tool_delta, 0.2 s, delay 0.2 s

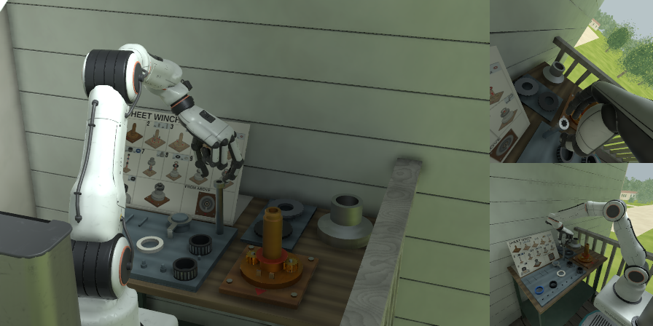R -72 744 1562, 0 100 0, 94 0 -33, 44, tips 21 34 176, 34 99 178, 9 100 177, -14 57 94, -30 56 84. Base. Camera 952, 0 42 91, 100 -1 0

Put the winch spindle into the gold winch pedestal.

R506507526500500500492t500504500i500496500m500496500r500500500l500500500 B500500500
